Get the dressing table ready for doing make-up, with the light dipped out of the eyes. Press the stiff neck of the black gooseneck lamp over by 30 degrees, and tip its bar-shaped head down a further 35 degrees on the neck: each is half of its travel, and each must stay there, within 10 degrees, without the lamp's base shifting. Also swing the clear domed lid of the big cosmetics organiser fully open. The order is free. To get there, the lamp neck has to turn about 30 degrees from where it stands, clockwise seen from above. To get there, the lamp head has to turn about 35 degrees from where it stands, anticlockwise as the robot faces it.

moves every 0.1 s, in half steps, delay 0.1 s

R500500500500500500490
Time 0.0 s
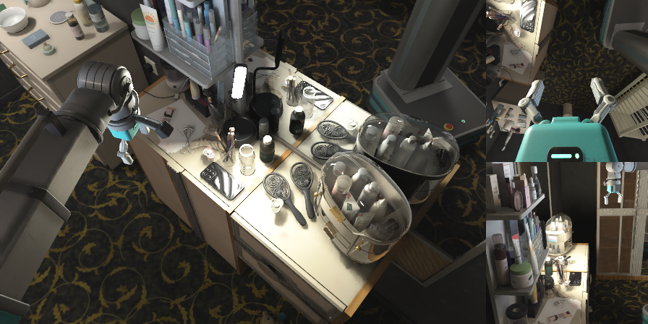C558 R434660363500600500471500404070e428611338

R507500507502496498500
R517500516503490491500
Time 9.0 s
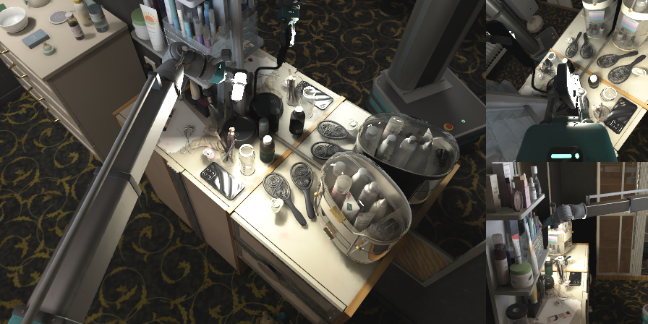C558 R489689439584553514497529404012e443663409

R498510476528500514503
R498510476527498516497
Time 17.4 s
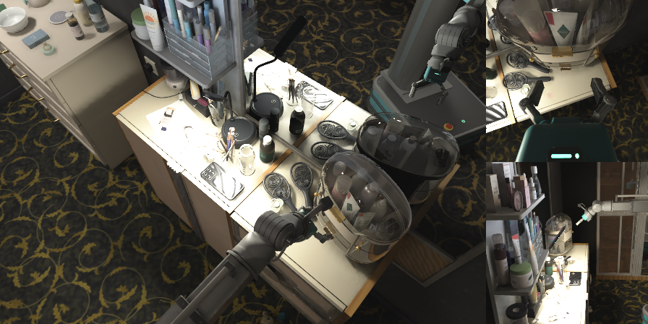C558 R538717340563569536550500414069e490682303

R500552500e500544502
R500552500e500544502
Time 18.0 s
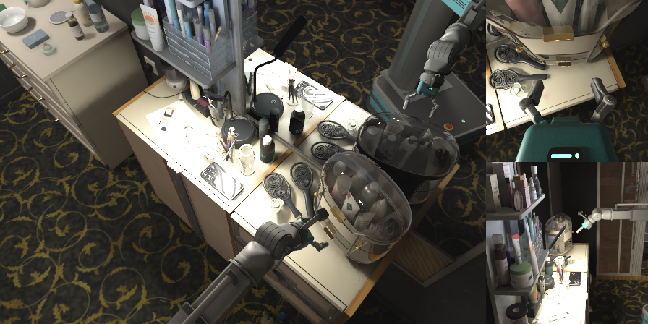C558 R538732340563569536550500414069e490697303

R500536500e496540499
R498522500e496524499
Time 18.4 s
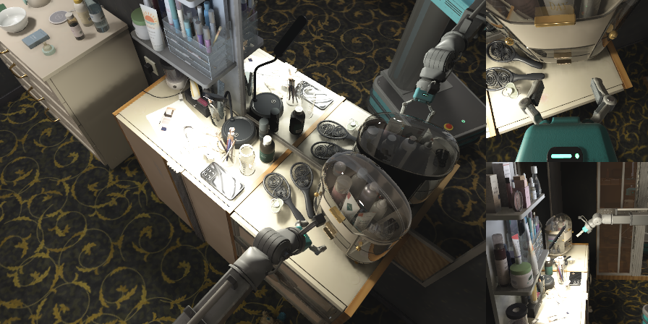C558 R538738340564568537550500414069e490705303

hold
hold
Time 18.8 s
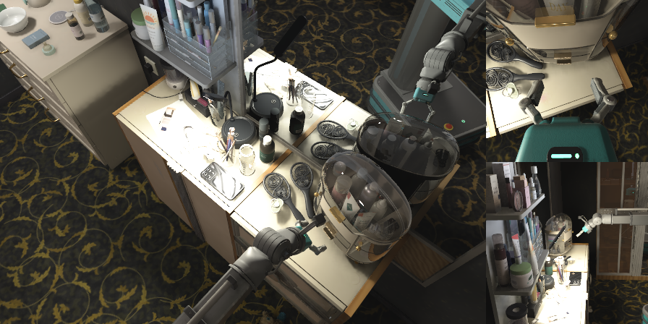C558 R538738340564567537550500414069e490705303

R533484529506500489460
R540480536508500487460
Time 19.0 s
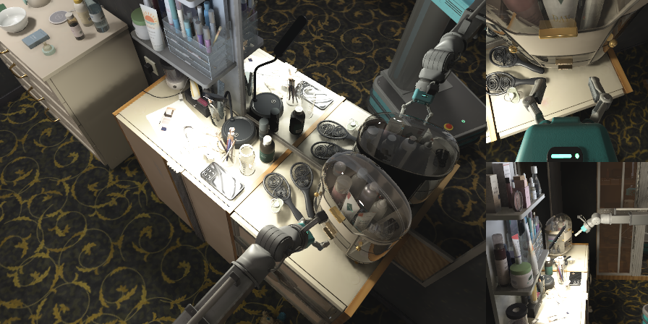C558 R541736343566565538550500414060e491705305

R539482532506502489460
R534488523505502491460
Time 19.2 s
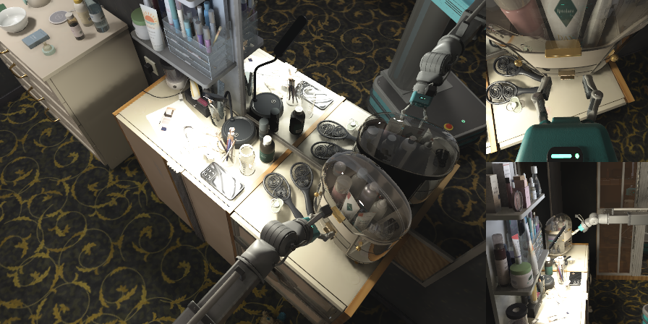C558 R546734348569560540550500413038e496705309

R525492514503500495462
R516496510
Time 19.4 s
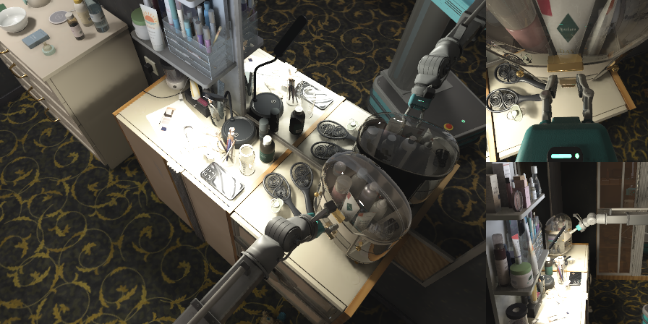C558 R548733349571558540550500413024e497705310

R509498505
R502500502500500498500
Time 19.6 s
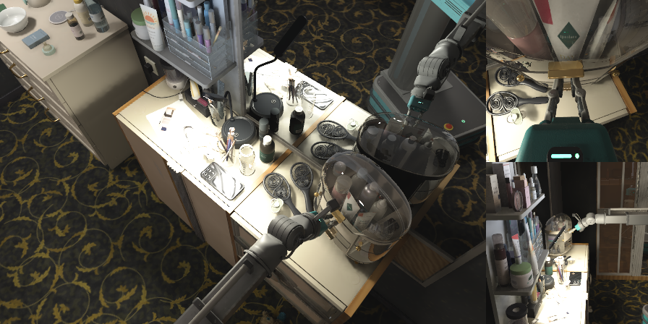C558 R550733350571558541550500413006e498705311

R500500498
hold
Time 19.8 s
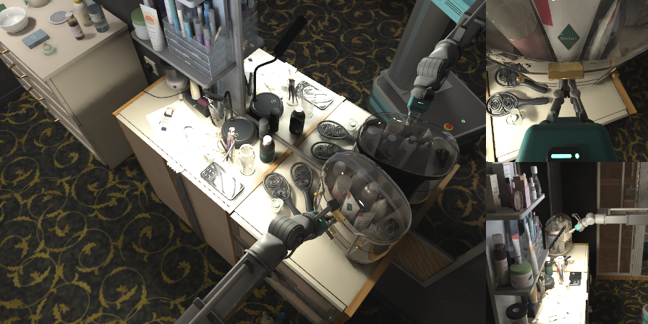C558 R550733350571557541550500413000e499705311

hold
hold
R498492500503500495500
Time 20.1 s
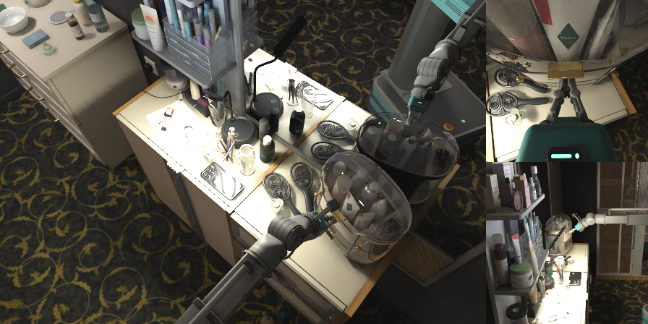C558 R550733350571557541550500413000e498705311

R498482500507500491500
R496472499510500484500
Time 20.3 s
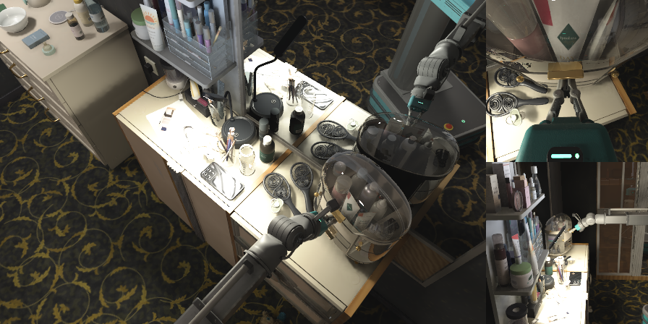C558 R550732350572556541550500413000e498705311

R495462497511500478500
R495450497514500474500
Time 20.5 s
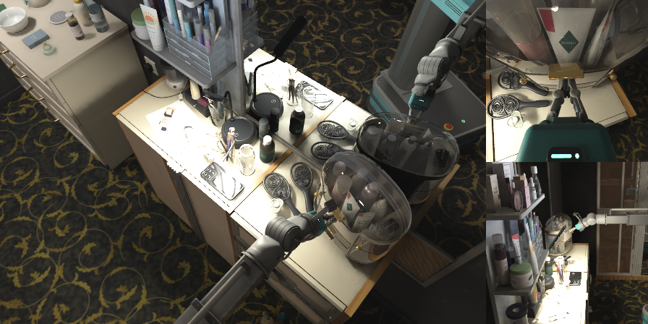C558 R550730350575551543550500413000e496705310

R500442498517500469500
R504440501519500467500
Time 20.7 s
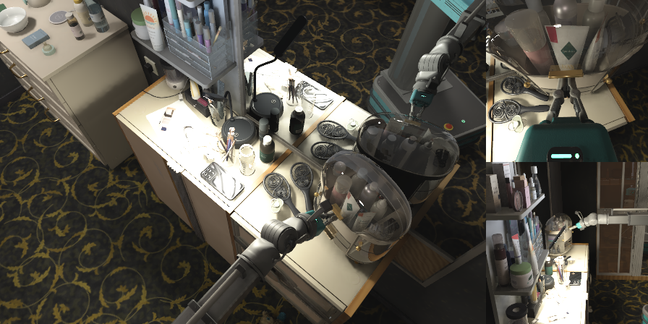C558 R549723349580538546550500413000e493704307

R507442505519500467500
R514444510518500471500
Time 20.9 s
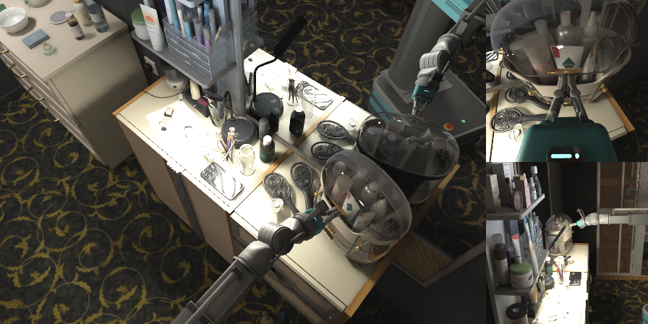C558 R549719349583528547550500413000e492705307

R520446513516500473500
R529450516514500475500
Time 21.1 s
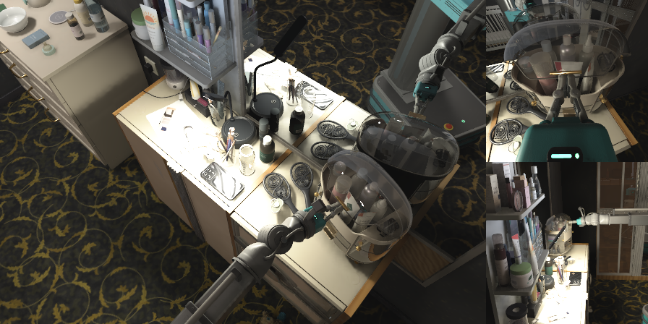C558 R551713350586516549550500413000e492705307

R535456519513500478500
R540462522509500482500
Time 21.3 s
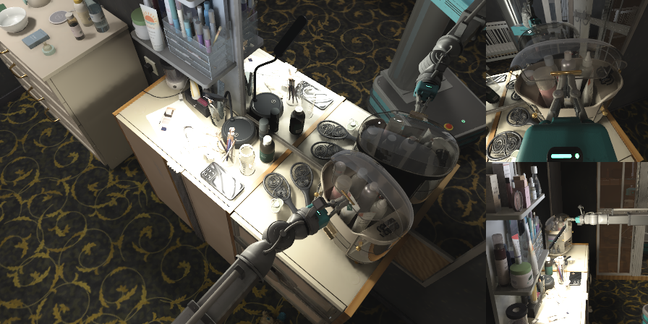C558 R553708352587506550550500413000e495705309

R542470524508500485500
R540478522506500489500
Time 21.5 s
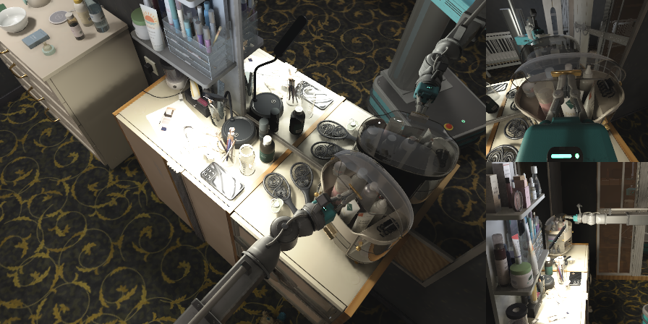C558 R557704354587498550550500413000e498705311

R535484519505500491500
R526490512
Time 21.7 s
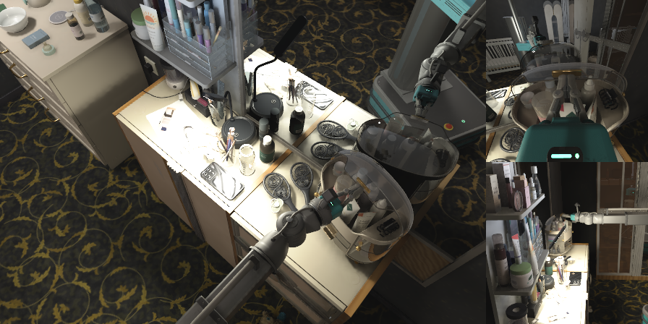C558 R562702357586493550550500413000e503705314

R517494507502500498500
R509496505
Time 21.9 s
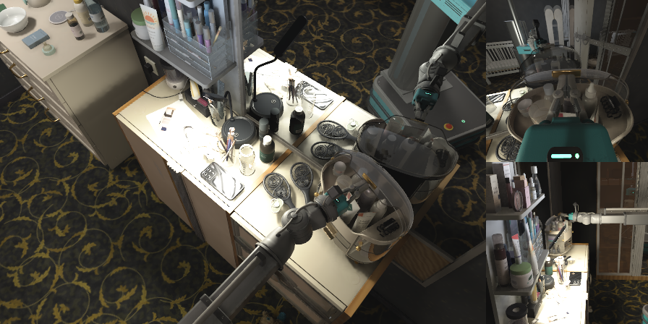C558 R565701358586491550550500413000e506705315

hold
hold
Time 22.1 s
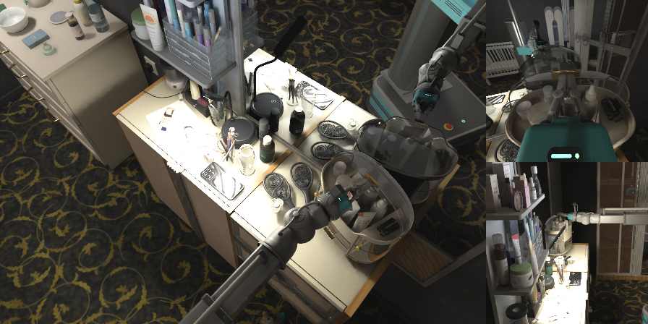C558 R566700359586490550550500413000e507705316

R485500492
R467502481500500502540
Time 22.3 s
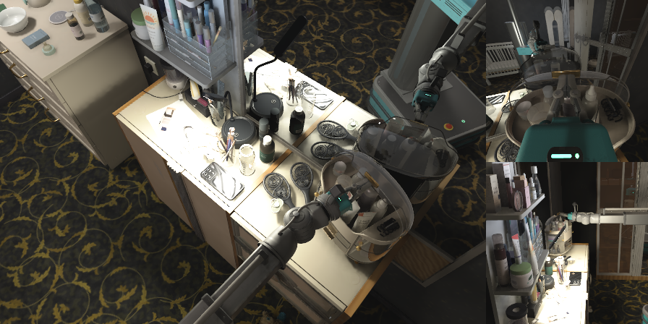C558 R566700359586490550550500413000e507705316

R447512470497500507540
R436526463492502513540
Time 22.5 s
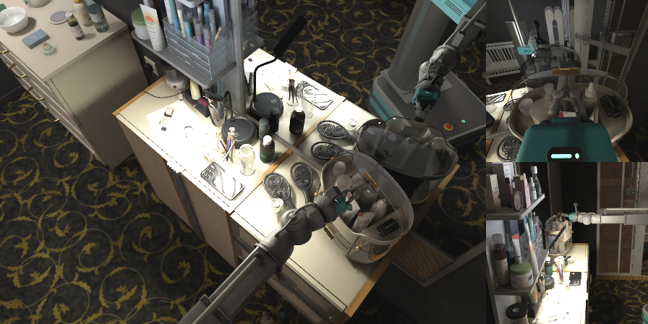C558 R562700357586491550550500414000e503705314

R440536465489500518540
R449540471487500520540
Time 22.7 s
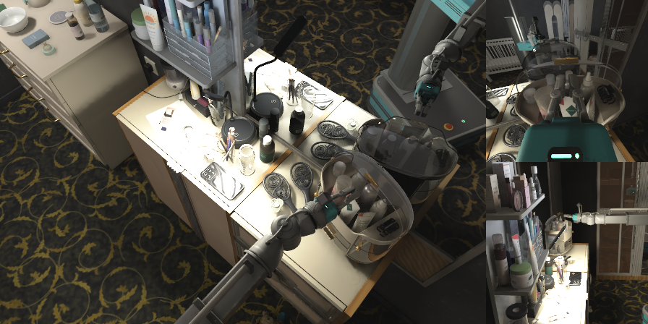C558 R556703353587496550550500413008e497705310

R454546475488500524540
R451550473486500526540
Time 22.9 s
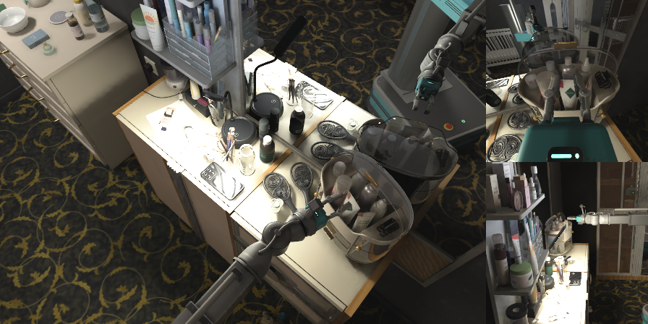C558 R550707350587504550550500413025e491705306

R451546473486500525536
R458540476487500520500
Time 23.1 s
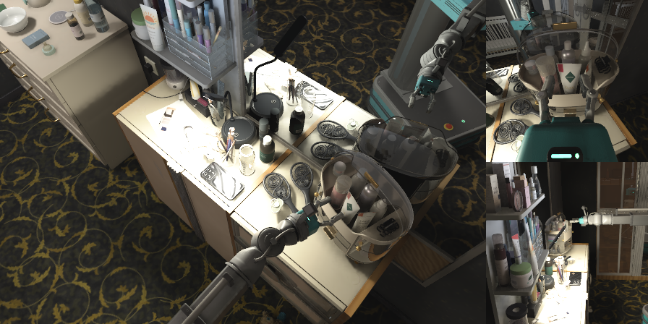C558 R545712347586515549550500413042e487705304

R467532481491500518500
R475524486492500513500
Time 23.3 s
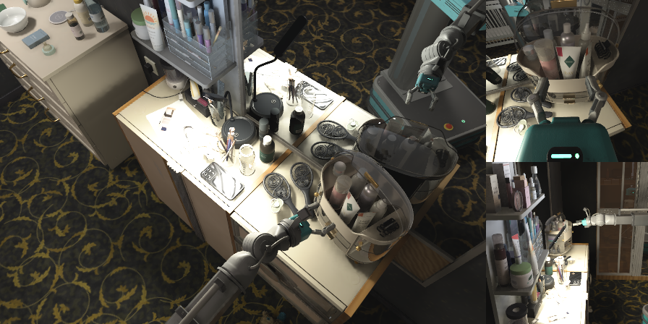C558 R540716344584524548550500413059e483705301

R485516492495500509500
R493506497
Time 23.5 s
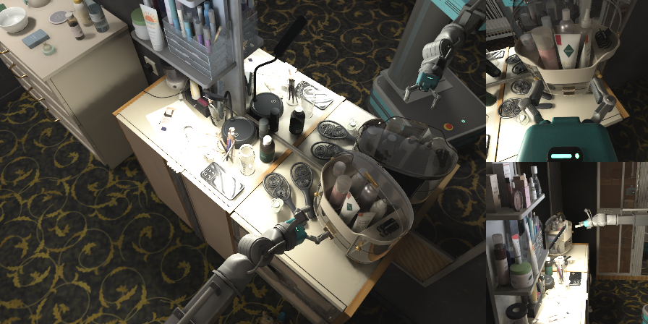C558 R537720342583530547550500413070e480705300

hold
hold
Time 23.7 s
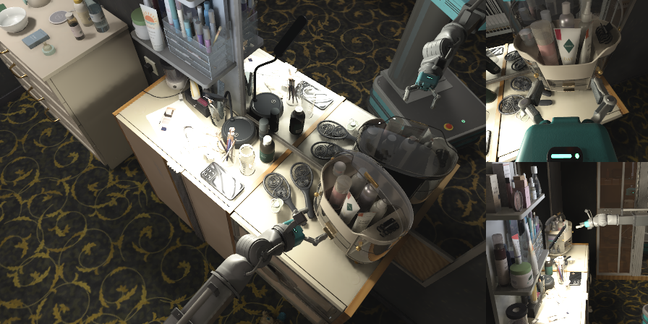C558 R536720342583531547550500413070e480705300

R500500500
hold
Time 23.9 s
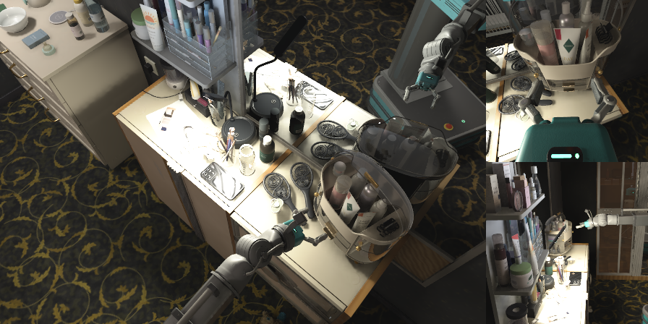C558 R536720342583531547550500413070e480705300

hold
hold
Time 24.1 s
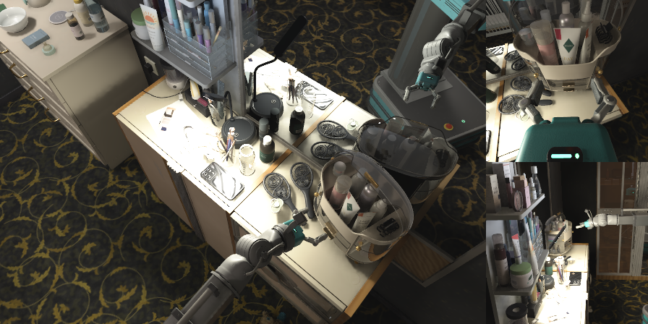C558 R536720342582531547550500413070e480705300

hold
hold
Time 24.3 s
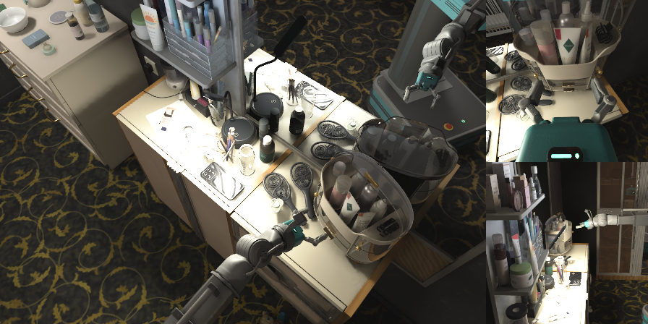C558 R536720342582531547550500413070e480705300

hold
hold
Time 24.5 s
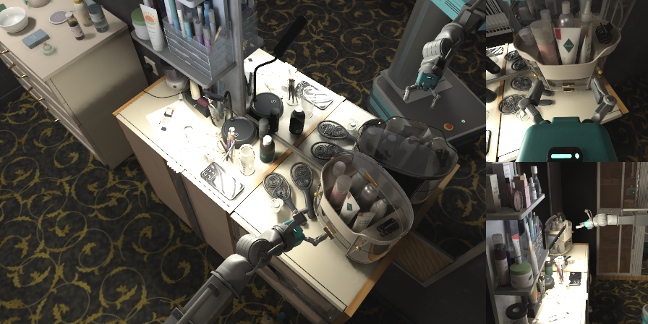C558 R536720342582531547550500413070e480705300

done
